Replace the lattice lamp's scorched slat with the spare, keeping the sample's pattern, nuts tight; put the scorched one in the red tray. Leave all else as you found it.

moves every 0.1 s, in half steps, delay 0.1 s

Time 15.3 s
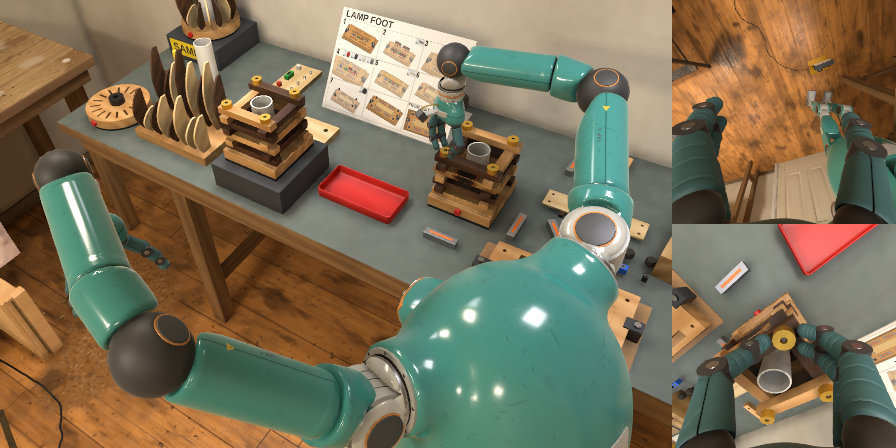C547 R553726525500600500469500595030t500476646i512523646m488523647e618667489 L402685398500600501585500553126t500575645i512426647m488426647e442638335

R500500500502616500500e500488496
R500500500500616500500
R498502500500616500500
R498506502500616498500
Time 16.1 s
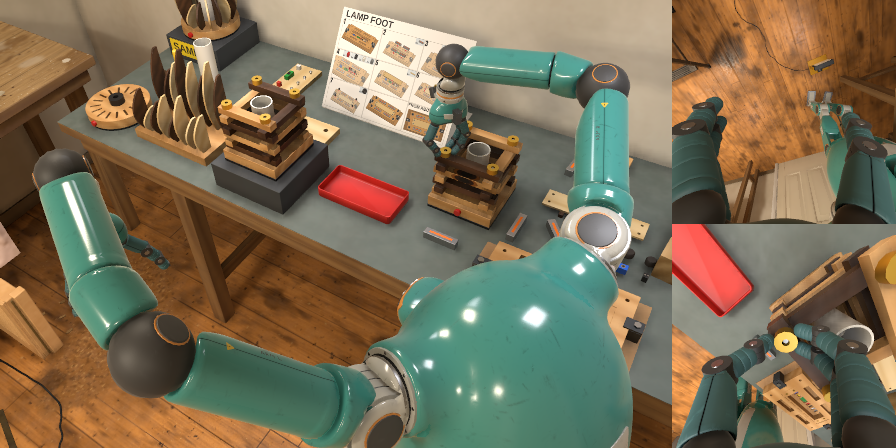C547 R553727525500600500593500536019t500482647i512517647m488519648e617664488 L402685398500600501585500553126t500575645i512426647m488426647e442638335

R500502500500490500500t500511494i500496497m500492496
R500502500500448500500t500518490i500490494m500487493
R500500500500408500500t500518491
R502498500498388500500t500519492i500488496m500484494e502504500
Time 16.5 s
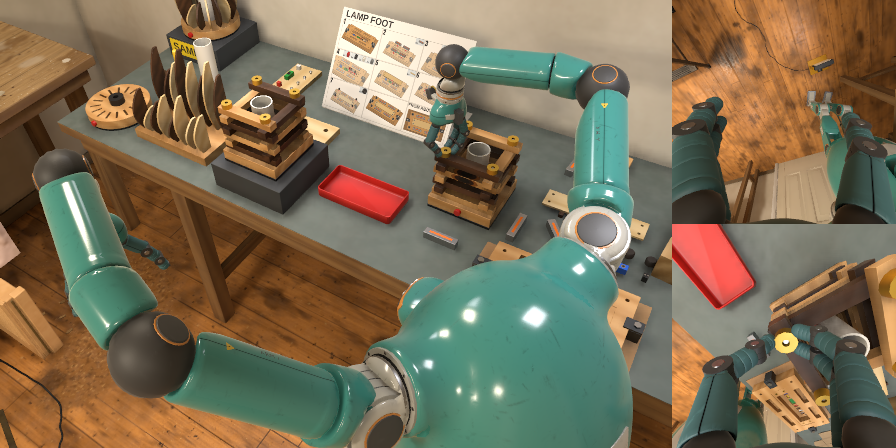C547 R553727525500600500582500557017t500483645i512516645m488518646e617665488 L402685398500600501585500553126t500575645i512426647m488426647e442638335

R502498500498384500500
R504498500500382500500
R504498500500382502500
R504498502500382502500e504504500
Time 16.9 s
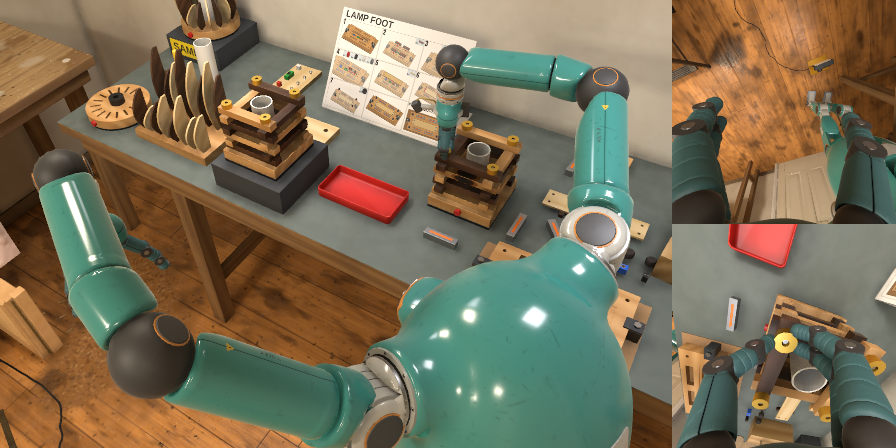C547 R553727525500600500510500600017t500483645i512515646m488517646e618667489 L402685398500600501585500553126t500575645i512426647m488426647e442638335

R504498502500384500500
R502498504500382500500
R502498504498382500500
R502498504500382500500e500502500
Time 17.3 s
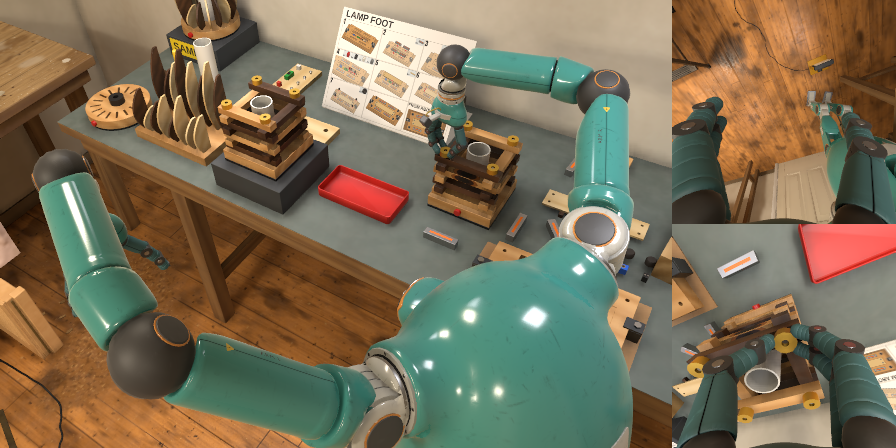C547 R554727525500600500430500571017t500482645i512515646m488517646e619668489 L402685398500600501585500553126t500575645i512426647m488426647e442638335

R501498506500382500500
R499498506500382500500
R499498506500384502500
R497498506500382502500e498502502
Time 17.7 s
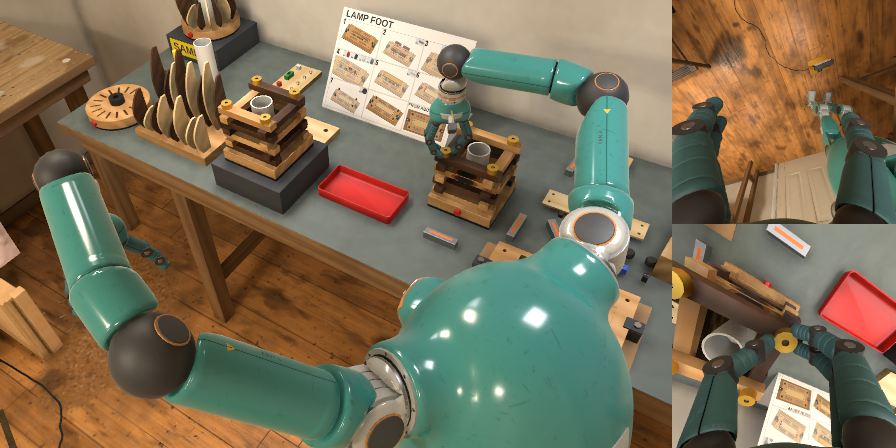C547 R554727525500600500400500491017t500483645i512515646m488517646e619670489 L402685398500600501585500553126t500575645i512426647m488426647e442638335

R497498506500382500500
R495498505500382500500
R496498503500382502500
R496498503500382502500e498502502
